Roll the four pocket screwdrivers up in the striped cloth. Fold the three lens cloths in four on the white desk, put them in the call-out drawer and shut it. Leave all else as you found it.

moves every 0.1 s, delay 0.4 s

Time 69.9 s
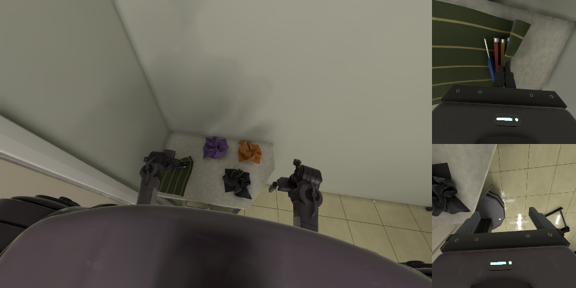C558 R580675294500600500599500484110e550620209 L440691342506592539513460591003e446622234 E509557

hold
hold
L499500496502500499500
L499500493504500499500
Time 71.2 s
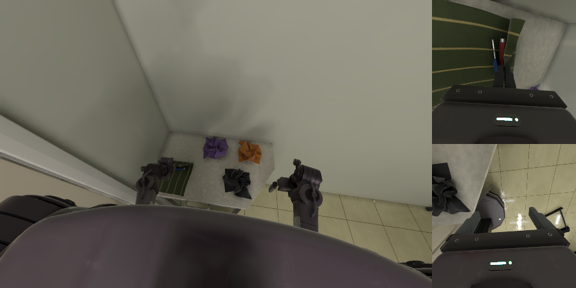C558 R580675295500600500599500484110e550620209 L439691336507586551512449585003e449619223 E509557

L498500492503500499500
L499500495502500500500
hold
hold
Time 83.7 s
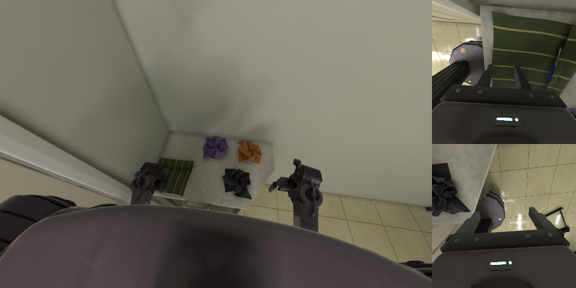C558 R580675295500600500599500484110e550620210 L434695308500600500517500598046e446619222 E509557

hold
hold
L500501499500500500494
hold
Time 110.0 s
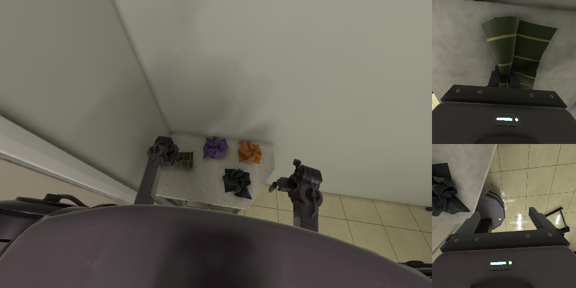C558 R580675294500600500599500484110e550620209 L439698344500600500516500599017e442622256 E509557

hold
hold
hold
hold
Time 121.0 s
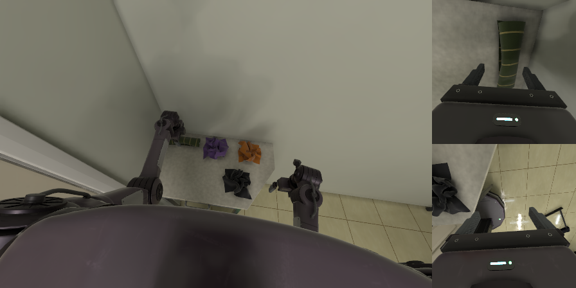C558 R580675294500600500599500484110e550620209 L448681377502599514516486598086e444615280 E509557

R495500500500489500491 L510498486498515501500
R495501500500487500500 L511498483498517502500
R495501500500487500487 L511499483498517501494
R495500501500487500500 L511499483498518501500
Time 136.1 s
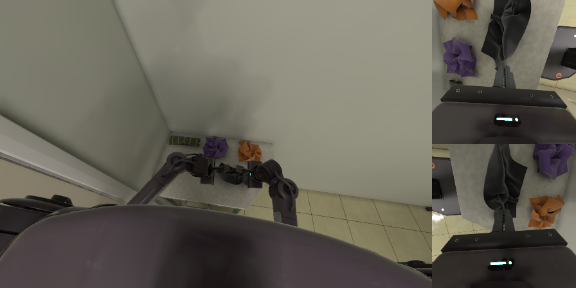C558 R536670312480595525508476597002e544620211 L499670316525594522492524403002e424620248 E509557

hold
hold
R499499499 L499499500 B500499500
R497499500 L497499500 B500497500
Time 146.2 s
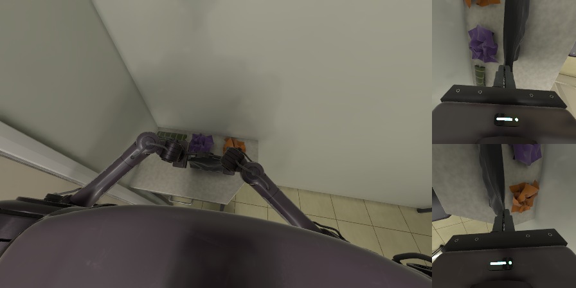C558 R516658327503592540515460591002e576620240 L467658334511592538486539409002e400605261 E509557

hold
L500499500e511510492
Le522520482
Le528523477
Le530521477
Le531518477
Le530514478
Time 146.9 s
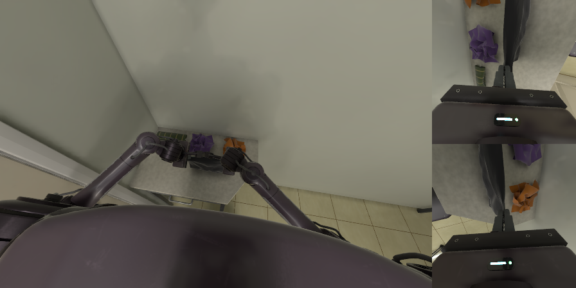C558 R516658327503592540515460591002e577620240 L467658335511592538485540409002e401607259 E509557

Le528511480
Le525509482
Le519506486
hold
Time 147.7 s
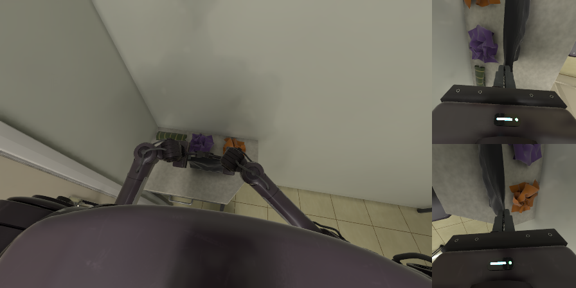C558 R516658327503592540515460591002e576620240 L467658335511592538486539409002e426620240 E509557

hold
R500508489496500500500 L498508489497500501500
R498518479493500501500 L497518479494500502500
R497522474492500501500 L496521475493500502500
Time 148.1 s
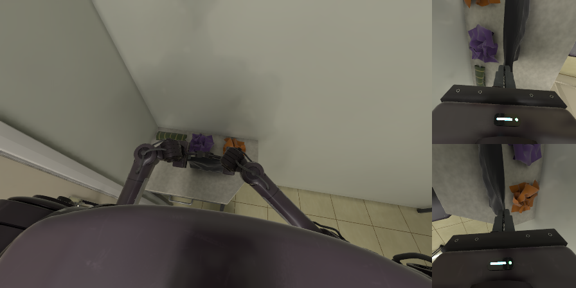C558 R516658327503592540515460591002e576620240 L467658335511592538485539409002e426620240 E509557

R497521474492500501500 L495521474492500502500
R498522475491501501500 L496522475491500502500
R498522476491501501500 L497521476492499501500
R498519476493500500500 L497519477493500501500
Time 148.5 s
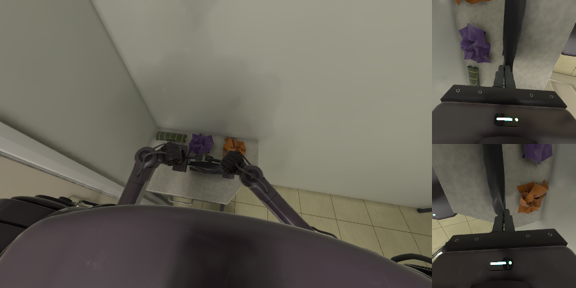C558 R515663321502594533515467593002e574621237 L466663329509594532485533407002e426620237 E509557

R498516478495500500500 L496516478495500501500e495497490
R498515478495500500500 L496515478496500501500e491496490
R498515478495500501500 L497515478496500501500e489495492
R498515479496500501500 L497515479496500502500e489494494
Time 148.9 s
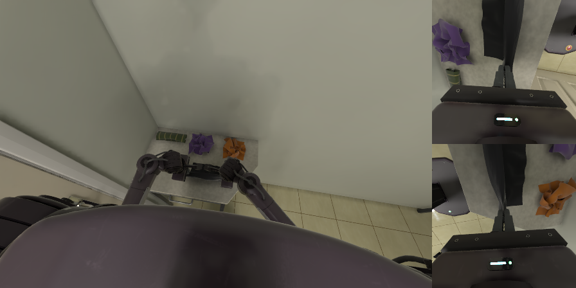C558 R513673311500598521516479596002e570622230 L464673319508598521485522404002e428620233 E509557

R498516479496500500500 L497515479495500501500e489494495
R498516479495500500500 L497515479495500501500e490495495
R499514480495501501500 L497514481496500501500e491495495
R500508487 L498509487e494497497
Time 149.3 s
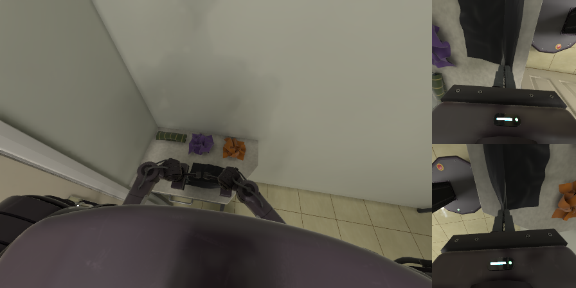C558 R512679302499599514516486598002e569622225 L463680310506599514484515402002e425618228 E509557

R500503494499500500500 Le497499500
hold
hold
hold
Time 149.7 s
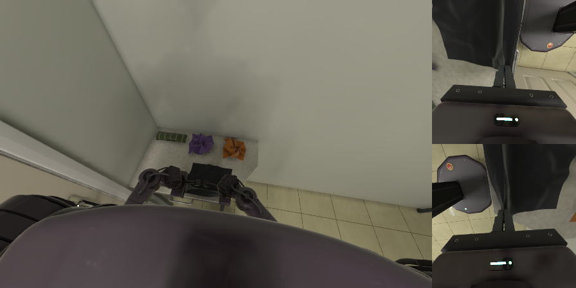C558 R511686293498600508517492598002e569622220 L462686302505600507484508402002e421616225 E509557

hold
Re502500507
hold
Re501501511
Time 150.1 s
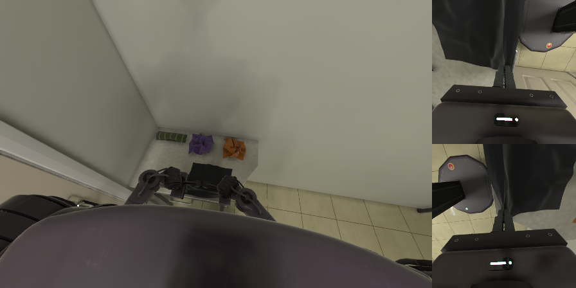C558 R510686293498600508516493598002e569622220 L462686301505600507484508402002e420615225 E509557

Re501501513
Re501501514
Re500500514
Re501500515
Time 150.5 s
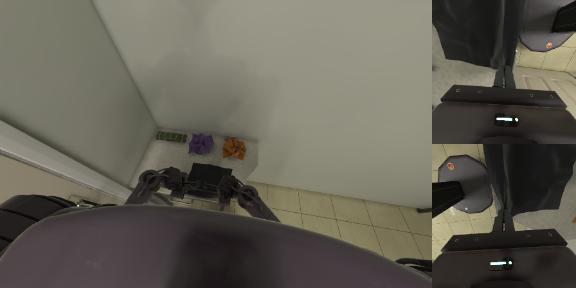C558 R510686293498600508516493598002e570622222 L462686301505600507484508402002e420615225 E509557

Re502499518
Re503499520
Re504498522
Re506496525
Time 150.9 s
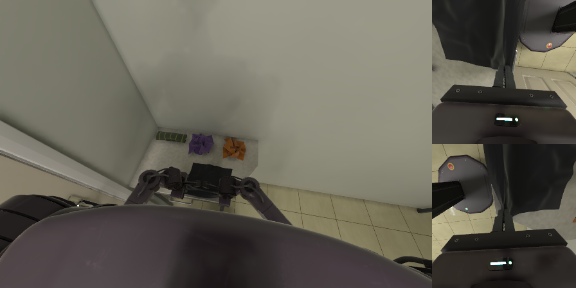C558 R510686293498600508517493598002e571622228 L462686301505600507484508402002e420615225 E509557

Re509493528
Re511491530
Re512489532
Re512486534
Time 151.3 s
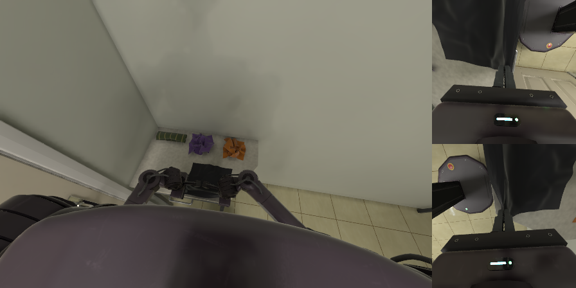C558 R510686293498600508517493598002e573621236 L462686301505600507484508402002e420615225 E509557

Re512483535
Re511481535
Re509479534
Re506477534
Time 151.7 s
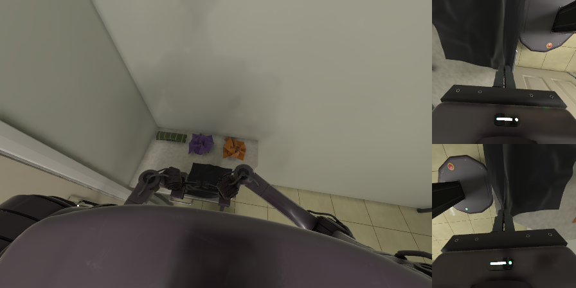C558 R510686293498600508517492598002e578617248 L462686301505600507484508402002e420615225 E509557

Re504476534
Re502474533
R503498504497500500500e499475530 L500498505497500501500
R504496513494500501500e497481522 L501495514494500502500
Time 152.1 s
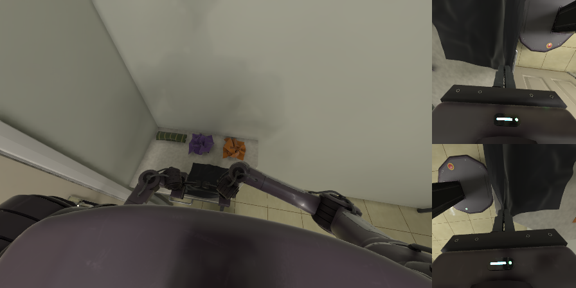C558 R510686293498600508517493598002e583609263 L462686301505600507484508402002e420615225 E509557

R507495518491500501500 L503494520492500502500e581519520
R508494520490500501500 L504494520491500502500e578510525
R508496519491500501500 L505496517491500502500e552503527
R506499516492500501500 L503499516492501503500e524501527
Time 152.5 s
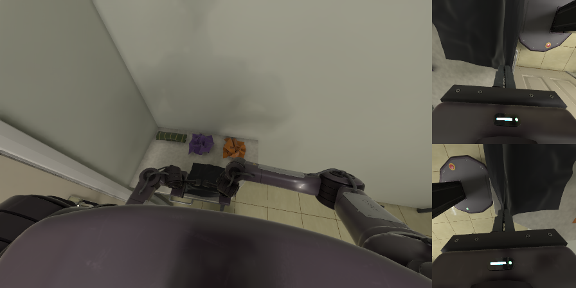C558 R511685295497600505517495598002e585599277 L462686303505600504484505401002e424617226 E509557

R504501515493501500500e490489514 L501502516493501503500e509502527
R504503516493501500500e487488515 L500503517493500502500e503502527
R505503517492501501500e486489513 L501503518493500502500e500500527
R505503516492500501500e484488514 L502502518493501502500e498499529
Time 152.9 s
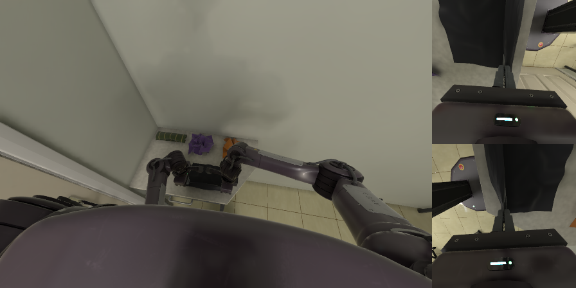C558 R512684303494599492517509598002e581595281 L463684311503600491484491402002e454622235 E509557

R506504514493500501500e482490512 L502503516494501502500
R505505512494500500500 L501505513495500502500
R504506510495501500500 L500506511496500502500
R504506509495501500500 L499507511496500502500
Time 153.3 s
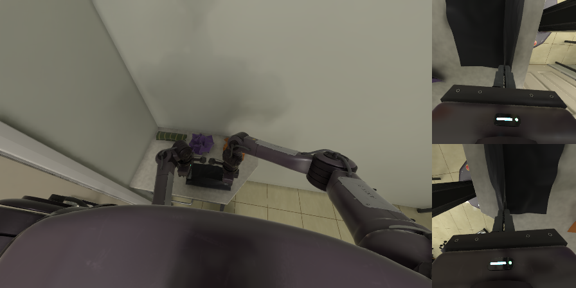C558 R514685310492598480518521596002e577591286 L465686319501598479483479404002e458622246 E509557

R504507510495500501500 L500507511495500502500
R504507510495500501500 L500507511495500502500
R504506508496500500500 L499506509497500501500
R503505505e476495504 L498506506499500501500
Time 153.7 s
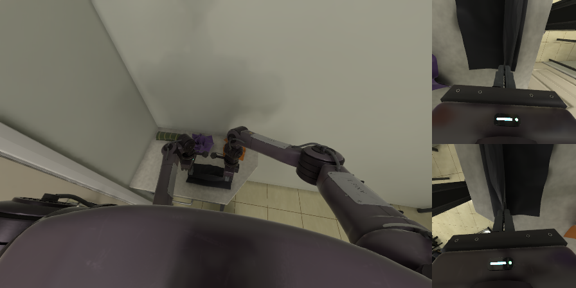C558 R515688315491595472518530594002e570588290 L466689325499596471482471406002e457621256 E509557

R503504502499500499500e480495503 L498505503
R504504502e479497501 L498504503
R504504502e476500500 L499505503500499501500
R503504503499500500500e474499497 L498505504
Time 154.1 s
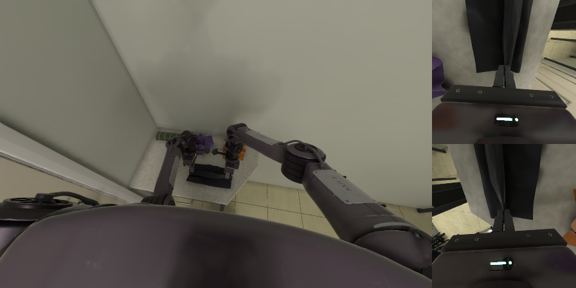C558 R516692319489593465518536592002e559588291 L467692329498593464482464408002e455619266 E509557

R502502502e478500498 L497504503
Re488500498
R503498498 L498500499
hold
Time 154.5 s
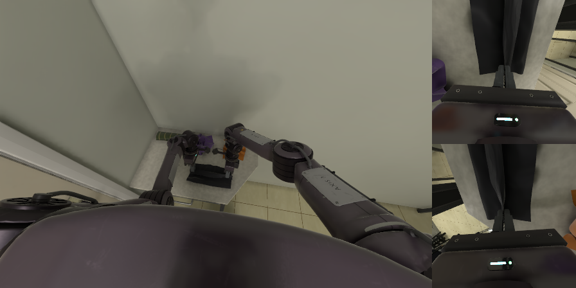C558 R516694321489593464518537591002e551587292 L468694331498593463482463409002e454619270 E509557

hold
R503498497501499499510 L498500499501500501510
R503499497503499499508 L499500500503499501508
R502498499505499499518 L499499501505499500518
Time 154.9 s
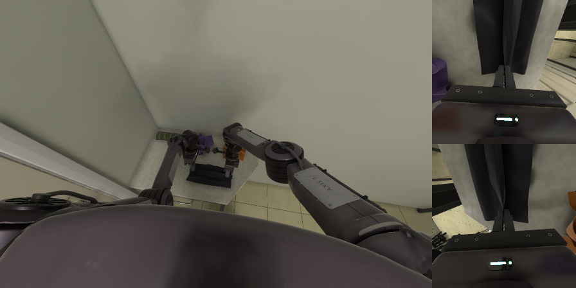C558 R516695322489593464518538591002e546587291 L468694331498593463482463409002e453618271 E509557

R502497501507499499500 L500499500507499500500
R500496502507500499526 L501499500508499499519
R500497503506500499500 L501499502506500499500
R500498504505500499527 L501499504505500499528
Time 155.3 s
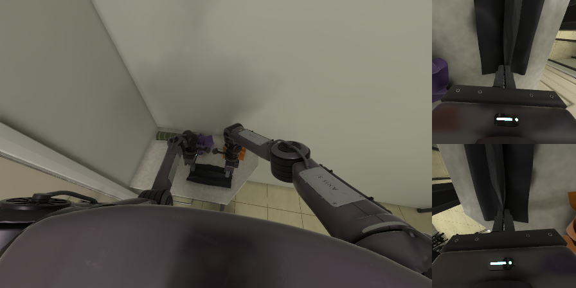C558 R517695322490594466518535592002e550587292 L468694332498594465483466408003e453619270 E509557

R501499505505500499500 L501499506505500499500
R502499505505500499536 L501499505505500500510
R502498504504500499500 L501499505504500500500
R501498505504500500500 L501499504504500499500
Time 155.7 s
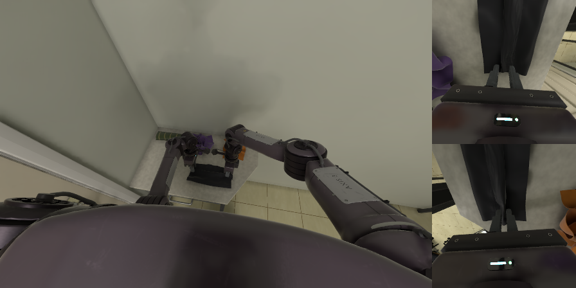C558 R516694324492597475518526595010e559586293 L468694333499597475483475405029e451620266 E509557

R502498507505500500500 L501498507505500499500
R503498508505500499500 L502498509505500499500
R502498510505500499500 L502497510505500499500
R502498510504500499500 L502497510504500499500
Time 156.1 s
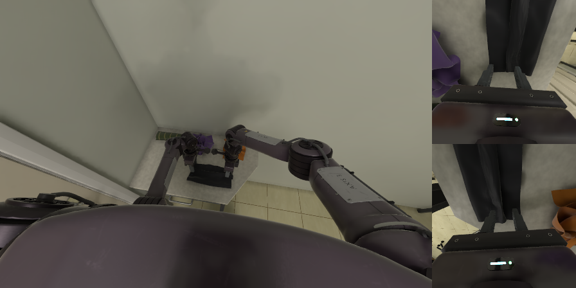C558 R517694327494598482518519597044e562586293 L468694336500598481482481403046e449620265 E509557

R503497509504500499500 L502498510504500499500
R502496509505500499500 L502497509505500499500
R502489505505500499500 L501489505505500499500
R502481500505500500500 L500481501505500499500
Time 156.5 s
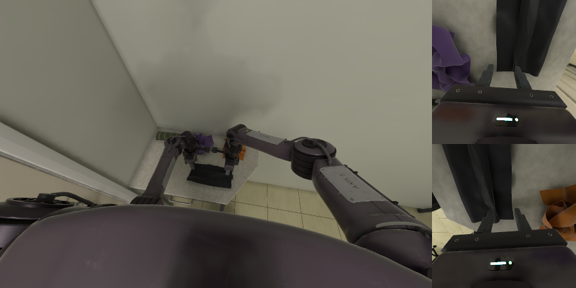C558 R518693331495599489518512598046e564585293 L469693340502599488482489402046e446620265 E509557

R503478498505500500500 L499477499505500500500
R503480497504500499500 L499479498504500500500
R501487499 L499487498
hold
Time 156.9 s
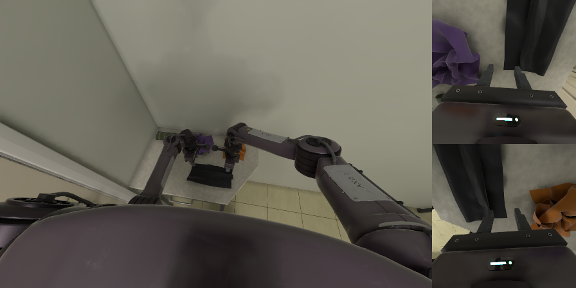C558 R518690335496600496518505598046e567583293 L470690343503600495482496402046e445620265 E509557

R500499499
hold
L501499499
hold
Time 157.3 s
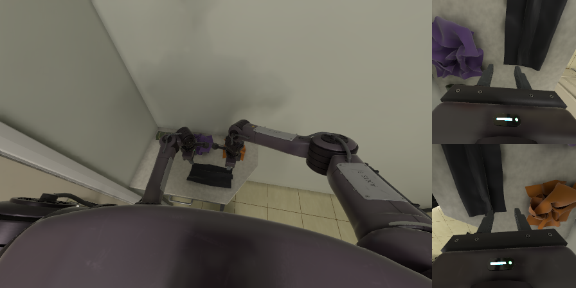C558 R519683335497600501519500598046e573580294 L469683344504600500482500402046e447621261 E509557

hold
hold
R501500498 L500499498
hold
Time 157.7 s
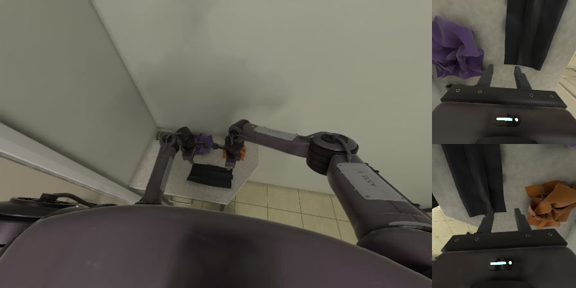C558 R519683334497600501518500598046e574580294 L469683344504600500482500402046e447621261 E509557

hold
hold
R492503490502499500489 L505503486502499499489
R484507481504499499478 L510507474504499499478
R481508476505500499500 L511508468505499500500
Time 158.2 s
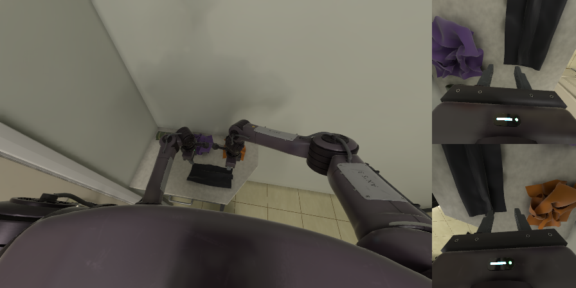C558 R519683334497600501518500598046e574580293 L469683343504600500482500402046e447621261 E509557

R480507477505500500469 L510507469505499500472
R481508478504499499500 L511508470504500499500
R483510481504499499500 L510510473504500499500
R490517488 L506517483
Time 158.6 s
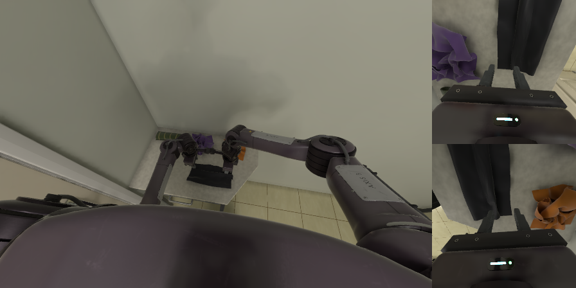C558 R515685329498600504518496598037e573582292 L471685336504600503483504402034e444622254 E509557

R497522496 L503523494
R501517500 L501517500
R501508500 L501508500
R501503498 L501503499
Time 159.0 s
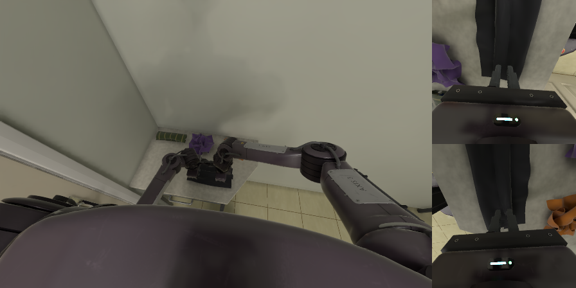C558 R507690321499599510517490598013e571586291 L476690325505599510484511402013e433622244 E509557

R501502498501500500508 L500502498500500500508
hold
L500500499
hold
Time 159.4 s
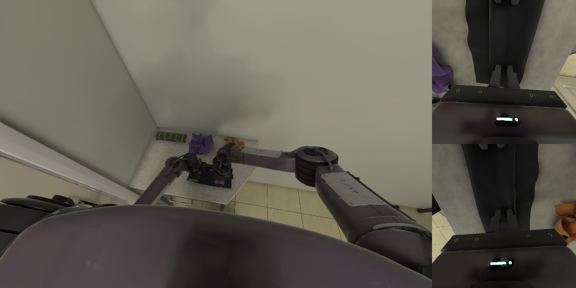C558 R507696320499599510517490598013e568589289 L476697324505599510484510402013e429621246 E509557

R501500499499500500507 L501500499500500500508
R501500501498500501500e496497503 L501500501499500500500
R501500502498500501508 L501501502498500500509
R501500503498500500500 L501501503497500500500
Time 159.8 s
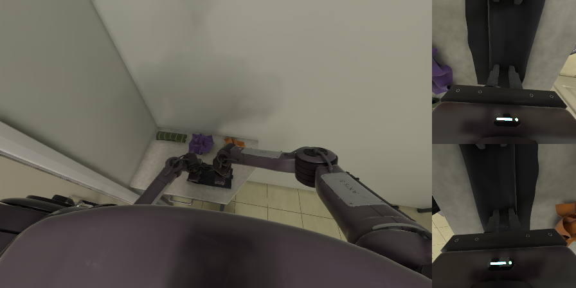C558 R507697321499599511517489598021e568590290 L476697324505599510484510402021e429621246 E509557

R501500503498500500507 L501501503497500500507
R501500504499500501500 L501500504
R501500503499500501507 L501500503499500501508
R501499504499500500500 L501500504
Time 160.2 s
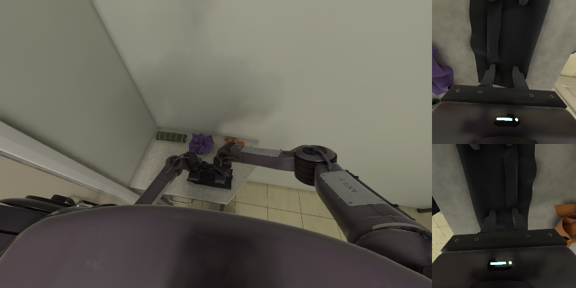C558 R507697322498600508517492598036e567589290 L476697325505600508484508402038e430622247 E509557

R501500503499500500508 L501500504500500500508
R501500503 L501500504500500500500
R501499503500500500507 L501500503499500500508
R502499504 L501500503
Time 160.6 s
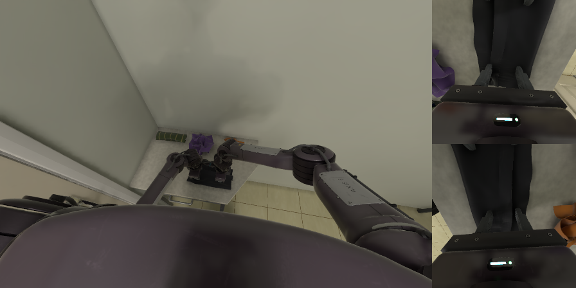C558 R507697323498600506517495598050e566589291 L477697327504600505484505401053e434622250 E509557

R501500504500500500507 L501500503500500500507
R501499503 L501500504
R501499503499500500508 L501500504500500500508
R501500503 L501500504
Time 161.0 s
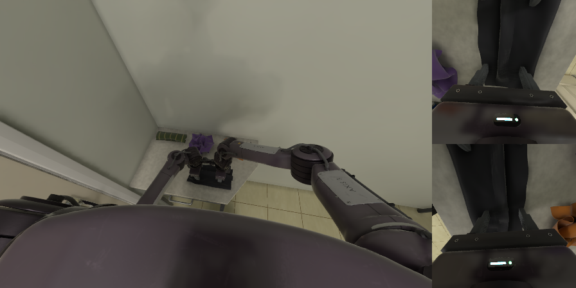C558 R507697325498600505517496599065e565588291 L477697329504600503484504401069e435622252 E509557

R501500503 L501500504
R501499503 L501499504
R501499504 L501500503
L501500502
